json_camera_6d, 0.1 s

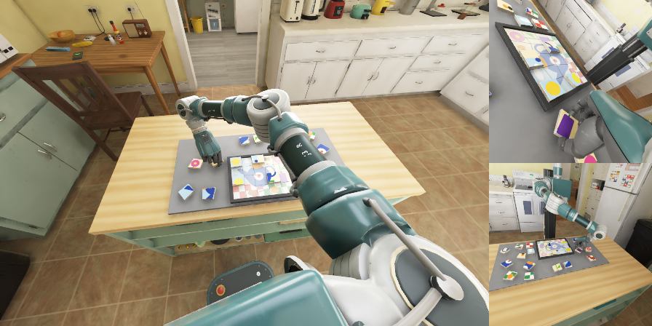R -121 -15 681, -1 59 81, 55 68 -48, 25, tips 15 19 125, 15 74 125, 6 43 69, -10 40 61, -21 40 56. Base. Camera 578, 0 -58 -81
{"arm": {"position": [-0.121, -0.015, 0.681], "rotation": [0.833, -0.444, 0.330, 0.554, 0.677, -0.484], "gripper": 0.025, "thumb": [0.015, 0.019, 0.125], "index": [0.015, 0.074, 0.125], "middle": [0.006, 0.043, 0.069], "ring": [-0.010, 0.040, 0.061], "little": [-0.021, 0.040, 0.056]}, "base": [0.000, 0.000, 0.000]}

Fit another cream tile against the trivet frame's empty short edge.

{"arm": {"position": [-0.111, -0.022, 0.664], "rotation": [0.776, -0.506, 0.376, 0.631, 0.631, -0.452], "gripper": 0.010, "thumb": [0.016, 0.027, 0.124], "index": [0.015, 0.066, 0.123], "middle": [0.006, 0.043, 0.066], "ring": [-0.010, 0.040, 0.059], "little": [-0.021, 0.039, 0.054]}, "base": [0.000, 0.000, 0.000]}
